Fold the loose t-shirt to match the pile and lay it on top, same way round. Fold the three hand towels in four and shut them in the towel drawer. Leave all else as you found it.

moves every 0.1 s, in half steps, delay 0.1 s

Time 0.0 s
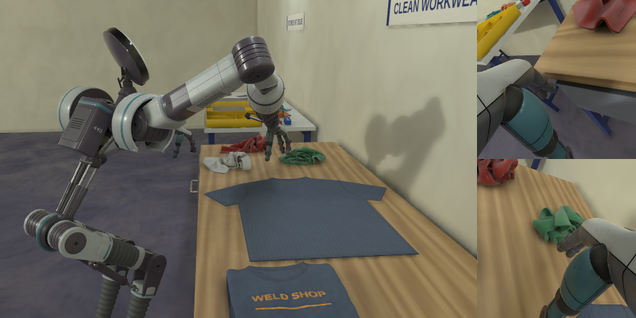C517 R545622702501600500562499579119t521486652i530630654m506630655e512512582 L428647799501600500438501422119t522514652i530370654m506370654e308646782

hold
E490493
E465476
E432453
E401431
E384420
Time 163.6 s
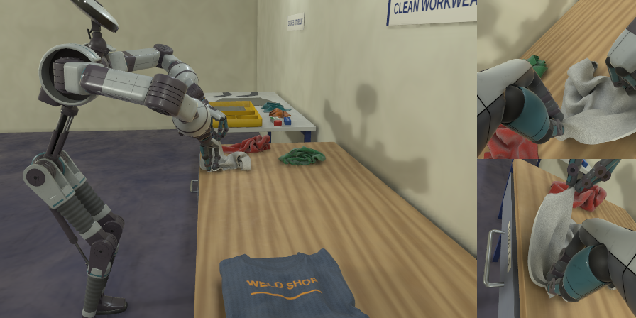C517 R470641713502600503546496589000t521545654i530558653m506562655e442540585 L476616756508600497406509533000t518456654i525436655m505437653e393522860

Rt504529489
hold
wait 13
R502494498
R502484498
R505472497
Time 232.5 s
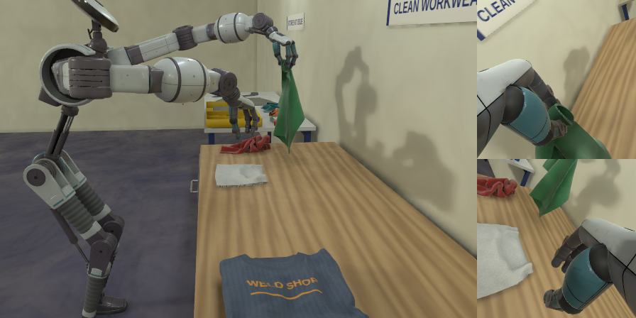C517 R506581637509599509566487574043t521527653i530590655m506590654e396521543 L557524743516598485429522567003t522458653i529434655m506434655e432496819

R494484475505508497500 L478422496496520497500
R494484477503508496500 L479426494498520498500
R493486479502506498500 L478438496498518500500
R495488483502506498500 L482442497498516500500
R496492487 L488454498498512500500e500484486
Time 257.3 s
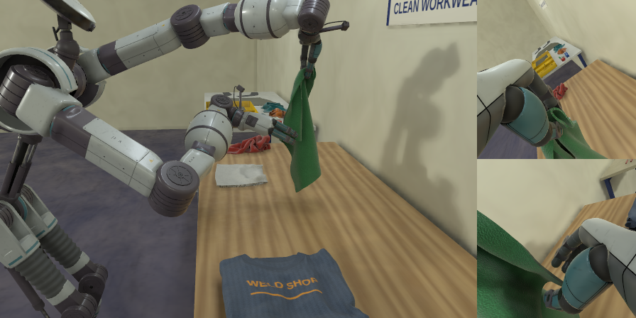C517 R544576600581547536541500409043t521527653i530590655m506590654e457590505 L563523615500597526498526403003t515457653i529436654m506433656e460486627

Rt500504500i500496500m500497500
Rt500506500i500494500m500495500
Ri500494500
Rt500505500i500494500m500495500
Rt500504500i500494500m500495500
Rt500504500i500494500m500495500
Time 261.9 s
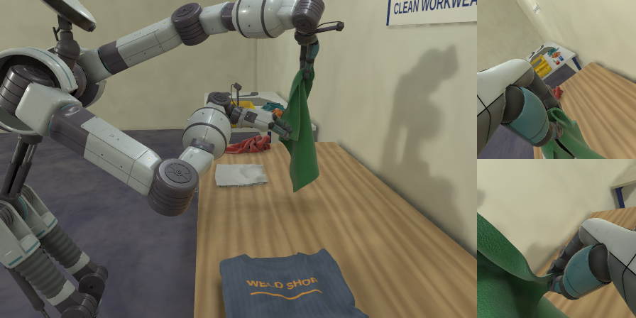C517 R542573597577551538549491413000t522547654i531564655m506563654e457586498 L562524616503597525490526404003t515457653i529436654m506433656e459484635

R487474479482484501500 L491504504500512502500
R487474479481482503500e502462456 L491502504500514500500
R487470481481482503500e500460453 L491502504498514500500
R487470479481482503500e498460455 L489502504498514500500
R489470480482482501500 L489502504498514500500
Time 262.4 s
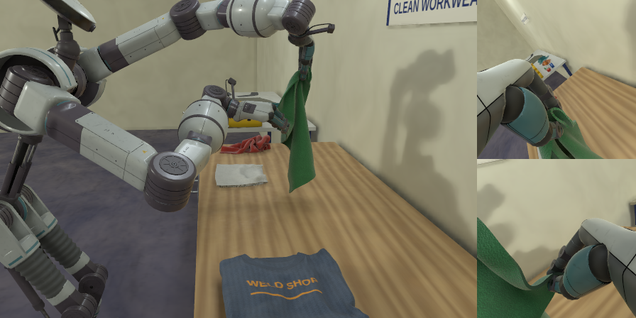C517 R538566592571559540561479423000t522547654i531564655m506563654e457578487 L559525617506597525479526406003t515457653i529435654m506433656e457479644

R490470478480482500500 L489502504500514500500
R492470478480482500500 L489502504500514502500
R491468480481482503500 L487502504500514502500
R494468479481484503500 L487502506500514500500
R494464479481484503500e495454460 L487500504498514500500
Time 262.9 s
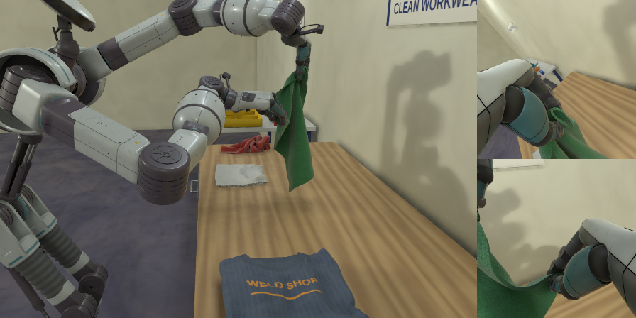C517 R536559587564566539572467439000t522548654i531564655m506563654e456569476 L556526618508597524467526409003t516457653i529435654m506433656e454475653

R493466481482482501500e493454460 L487500506498514500500
R494464479482482501500e491456462 L487498504500514500500
R496466479481482503500e490460466 L487500504500514500500
R498462479481482503500e492458468 L487498504500514500500
R497462481482482501500e491458470 L487500506500514502500
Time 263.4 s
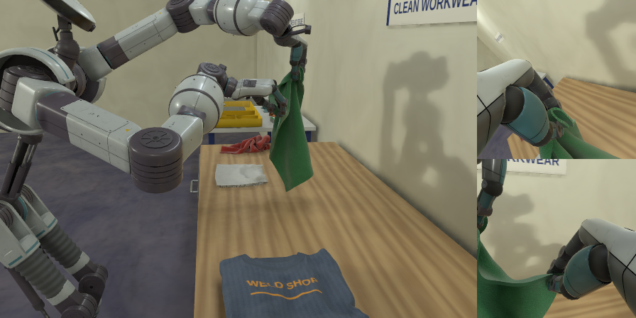C517 R534550582557574536580459457000t522548654i531564655m506563654e454558467 L553526619512597523456526414003t516458653i529435654m506433656e451473662

R497464483480482500500 L487500504500514502500
R499460484482482501500 L487498504498514500500e485486528
R501462484481482503500 L487500504498514500500
R501462486481482503500 L489500506500514500500
R500464488482484501500 L491500504500514500500
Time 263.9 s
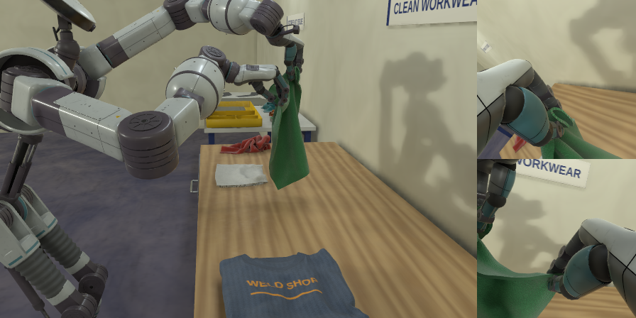C517 R533541577551580531586454478000t522548654i531564655m506563654e452547461 L550526620515597521445526421003t517458653i529435655m506433656e447470670

R502462490482484501500 L491500504500514500500
R502462490481482503500 L491500504500514500500e492510535
R501460492481482503500 L489500504500514500500
R503462492482482501500 L491500506500514500500
R503462492482484501500e499460496 L491498504498514500500
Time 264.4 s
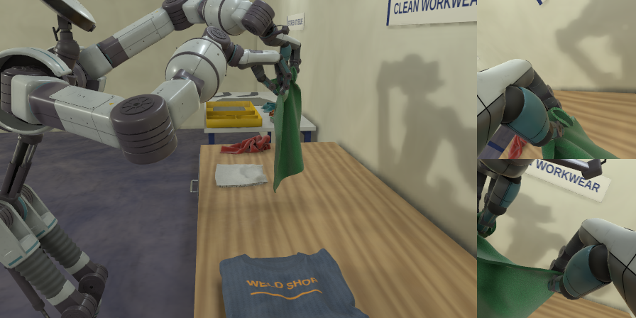C517 R533531574545586524589454499000t522548654i531564655m506563654e451538458 L548526621517597519435526428003t517458653i529435655m506433656e445471678

R503464492482484501500e499460496 L491500504498512500500
R503466494484486501500 L491500503500512500500
R503472494486488501500 L493500503500510500500
R503476494487488502500 L495500503500510500500
R503480496490490500500 L495500503500508502500
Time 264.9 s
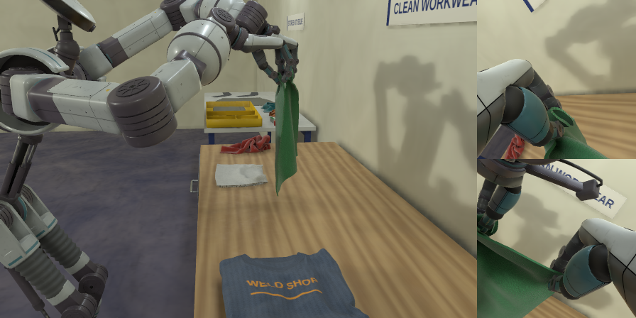C517 R534523572542589516588456518000t522548654i531564655m506563654e452529457 L546526622520597517428526436003t518458653i529435655m506433656e442471684

R503482496492492501500 L497500504500506502500
R500486498494494501500 L498500502500504500500
R500492498 L498500502500504500500
hold
hold
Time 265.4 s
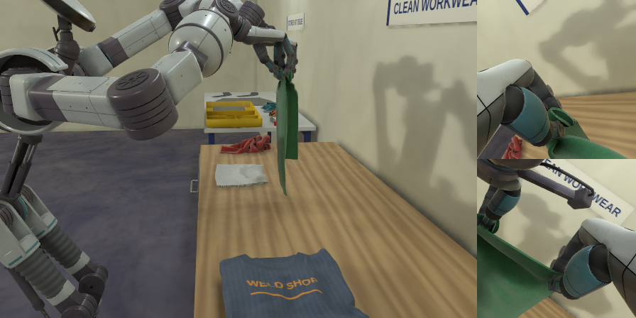C517 R534519572540591513587458527000t522548654i531564655m506563654e452526458 L545526622520597516424525440003t518458653i529435655m506433655e441472687

hold
hold
hold
L500502498
hold
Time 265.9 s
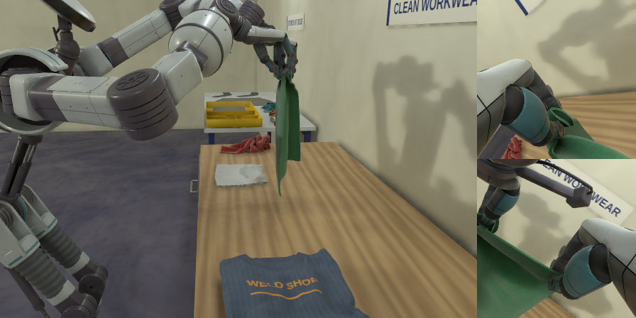C517 R534519572540591513587458527000t522548654i531564655m506563654e452526458 L545526622520597516424525440003t518458653i529435655m506433655e441472687

hold
hold
L500500500
hold
hold
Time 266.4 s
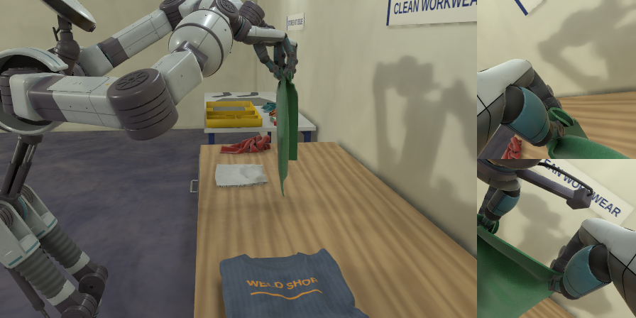C517 R534519572540591513587458526000t522548654i531564655m506563654e452526458 L545526622520597516424525440003t518458653i529435655m506433655e441472687

hold
hold
hold
R503494509500498500500 L499506504500506498500
R507486518500496500500 L499512508500512498500
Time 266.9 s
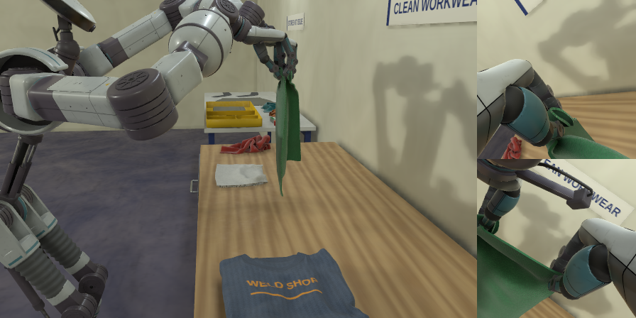C517 R534519572540591513587458526000t522548654i531564655m506563654e452526458 L545526622520597516424525440003t518458653i529435655m506433655e441472687

R513480529498494500500 L500518512500518500500
R516478533498492500500 L499520514500520500500
R516478535500492500500e518484526 L499522514500522500500e483512540
R516478533500492500500 L497524514500524500500e480512541
R514476533500492498500 L498522512498524500500
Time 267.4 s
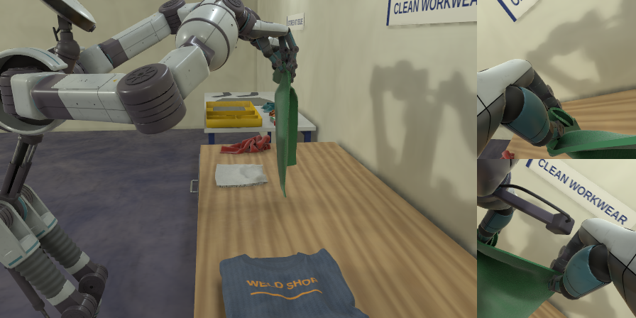C517 R537514578539591514585458531000t522548654i531564655m506563654e456524463 L545531624522597513416526452003t519458653i529435655m506434655e438475695

R514478533500492498500 L498522512498522500500
R513482531502492500500 L500520512498520500500
R510484522502494500500 L500516510500516500500
R506490511 L501510506
L500504500500504500500
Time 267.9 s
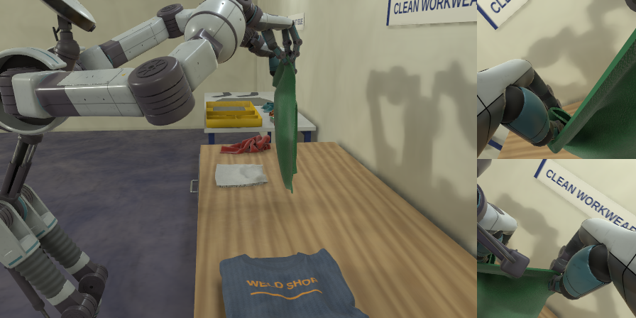C517 R541509586538591517583458537000t522548654i531564655m506563654e460521470 L545536627524597509409526468003t519458653i529434655m506434655e434479704

hold
hold
hold
Lt505472490m501510495
Lt504482494i500509496m500502497
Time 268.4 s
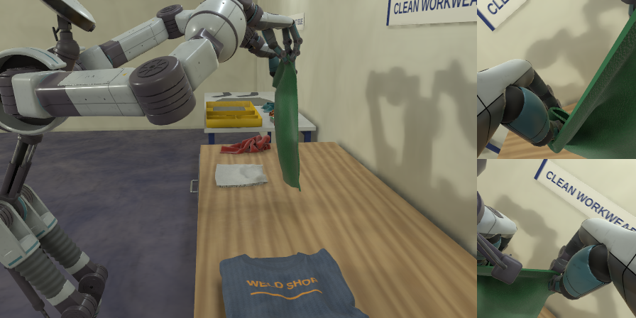C517 R541509587539591517583458537000t522548654i531564655m506563654e460521470 L545536627524597508408526470003t519458653i529434655m506434655e434480704

Lt502501498i500488500m500488499
Lt502515500i500482500m500476501
Lt501517501i500484500m501480500
Lt500517500i500484499
Lt500507500i500492500m500497499
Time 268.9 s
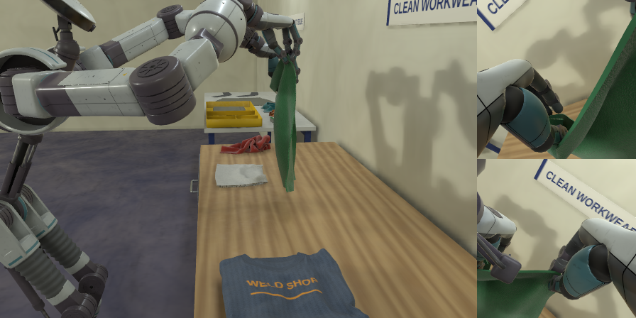C517 R541509587539591517583458537000t522548654i531564655m506563654e460521470 L545536627524597509408526470033t522469653i530418655m506414655e434480705

Lt500501500i500496500
Lt500498500
Lt500498500i500501500
hold
hold
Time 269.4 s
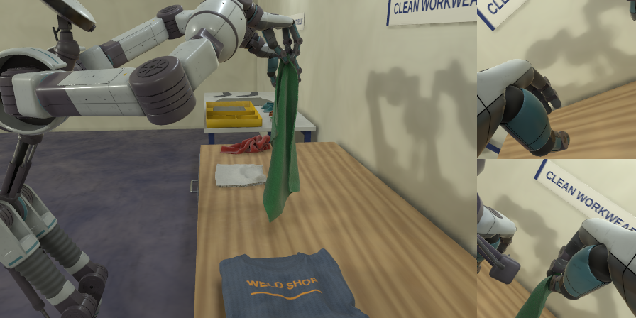C517 R541509587539591517583458537000t521548654i531564655m506563654e460521470 L545536627524597509408526470043t522474653i530410655m506411654e434480705

hold
hold
hold
hold
hold
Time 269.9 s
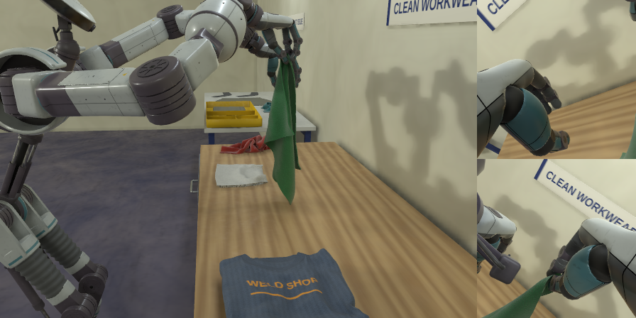C517 R541509587539591518583458537000t521548654i531564655m506563654e460521470 L545536627524597509408526470043t522474653i530411655m506411654e434480705

hold
hold
hold
L497498506500504500500
R502498500 L496496513500508500500
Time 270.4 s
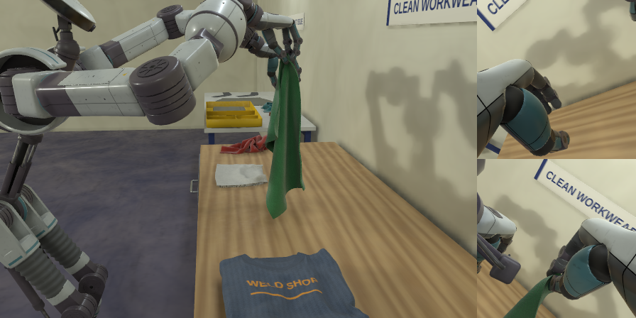C517 R541509587539591518583458537000t521548654i531564655m506563654e460521470 L545536627524597509408526470043t522474653i530411655m506411654e434480705

R502498500500498500500 L494492521498510500500
L494492523498512500500
R500498500 L493490527500516500500e472504533
R502496500 L493490529500518500500e467504537
R502496500500498500500 L490486533500520500500
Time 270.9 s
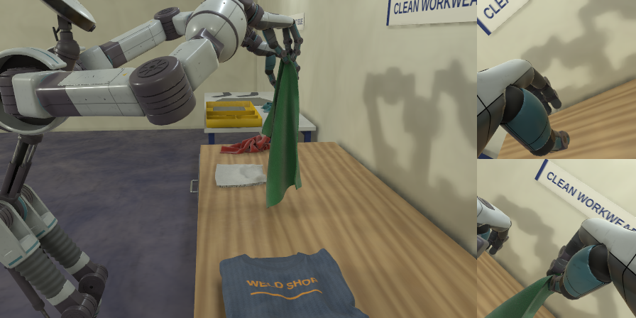C517 R541508587539591518582458538000t521548654i531564655m506563654e460521470 L543535632525597506406526479043t522474653i530411655m506411654e429481711

R502496500 L488488534500522500500
L487488540498524500500
R502496500500498500500 L484494542498526502500
R502496500 L480500541498528502500
R502496500500498500500 L479506537498526500500e455526547
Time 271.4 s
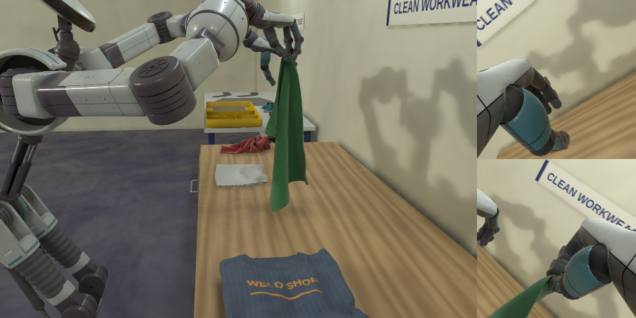C517 R542508587538591518582458539000t521548654i531564655m506563654e460521471 L540532641526597501403526498043t522474653i530411655m506411654e419486723

R502496500 L482510529492510501500e465520534
R502496498498498500500 L484510521486490501500e478512520
R502498498 L487512514482480501500
R502496498500498500500 L487510514482476501500
R502496500 L487512514482476501500
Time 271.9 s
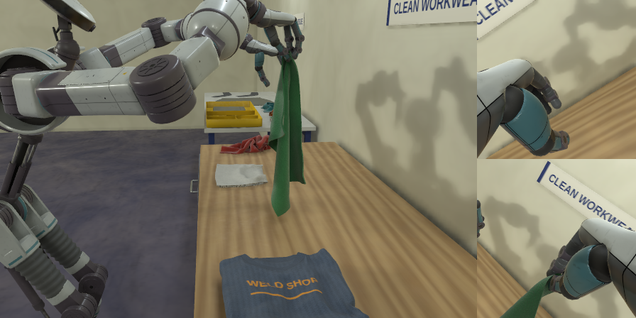C517 R542507587538591518581458540000t521548654i531564655m506563654e460520471 L536534648526596492403526499043t522474653i530411655m506411654e411491731

R502496500500498500500 L485514514482478501500
R502496500500498500500 L485516514482478501500
R502496500500498500500 L484518511482478501500
R502496498500498500500 L484518511482478501500
R504496499500498500500 L484520511482478501500e486510512
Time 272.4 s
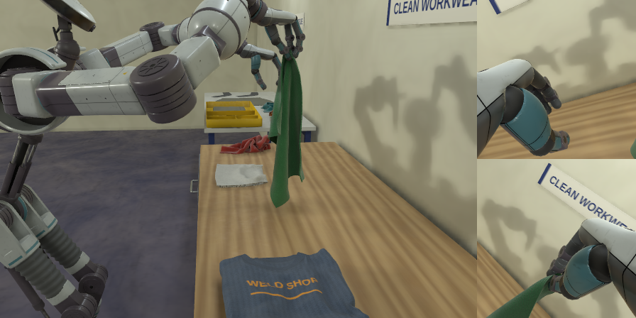C517 R543506587538591519581458541000t521548654i531564655m506563654e460520471 L532537650528594481406523476043t522474653i530411655m506411654e408495735

R504496501500498500500 L484520511484478501500
R502496500500498500500 L482520509484478501500
R500496500500498500500 L482524507482478501500
R502496500500498500500 L484522507482478501500
R502496500500498500500 L485522505484478501500
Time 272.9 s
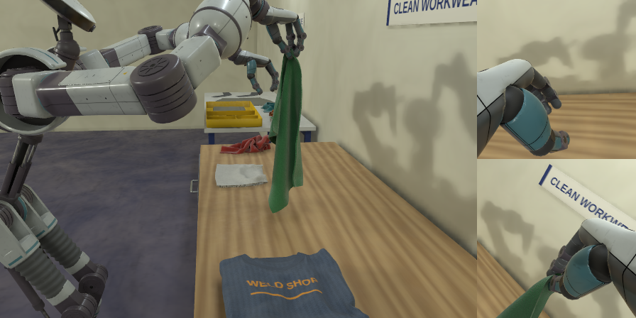C517 R543505587537591520580458543000t521548654i531564655m506563654e460520471 L528542653532590472413517454043t522474653i530411655m506411654e405499738

R502496500500498500500 L485520505484478501500
R502496500500498500500 L483522503482478501500
R502496500500498500500 L485522503482478501500e497510504
R502494500500498500500 L486522499482478501500e500502500
R502494500500498500500 L486520497482480501500e500504500
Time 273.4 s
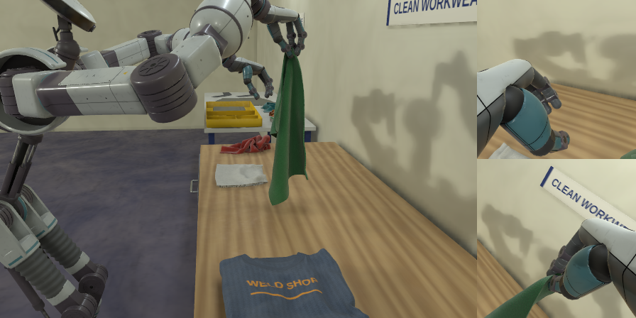C517 R544504587537591520579458544000t521548654i531564655m506563654e460520471 L524548654538585464424507436043t522474653i530411655m506411654e403503740

R502498498500498500500 L482526497482486497500e490522510
R502496498 L481528494482494489500
R502494500500498500500 L481532492481498484500
R502494502 L481534491479502482500
R502496502500498500500 L482536487479504480500
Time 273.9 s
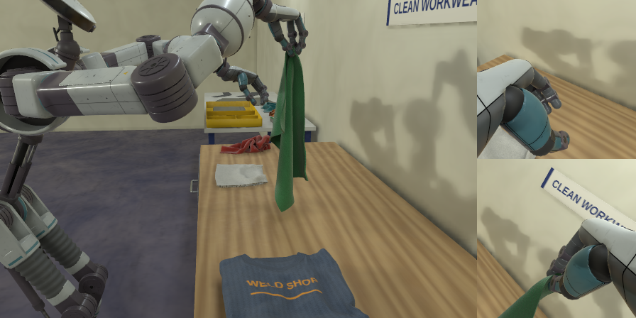C517 R545503587537591521578458545000t521548654i531564655m506563653e461520472 L520554652547576455431500428043t522474653i530411655m506411654e400509743

R502498500500498500500 L485536481480504478500
R504496499500498500500 L486534477480504478500
R504496499502498500500 L488532475481504480500
R502496498 L488530477481504482500e491534504
R502498500500498500500 L490528478483504483500
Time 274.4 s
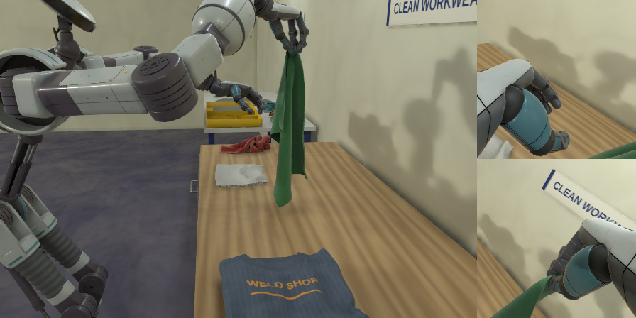C517 R545502587536591522578458547000t521548654i531564655m506563653e461520472 L517562647557557441429500430043t522474653i530411655m506411654e394521747

R502496500 L491526482484504485500
R502500500500498500500 L491524482486504485500
R500498500500498500500 L493520484486502487500
R500498500 L492518486488502490500
L494514489492502490500e496536501
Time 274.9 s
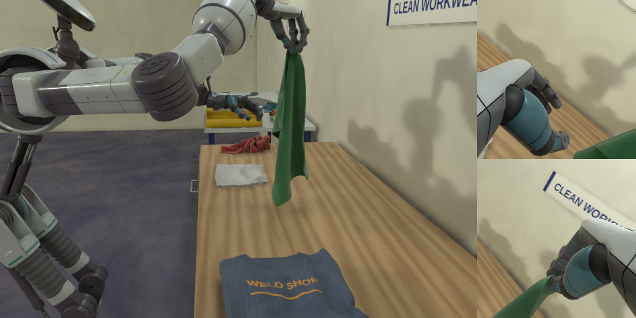C517 R546501587536591522577458548000t521548654i531564655m506563653e461519472 L515567641562541433427500432043t522474653i530411655m506411654e393529748

R500498500 L496512491493502493500e496534501
L497508493
hold
hold
R500500498
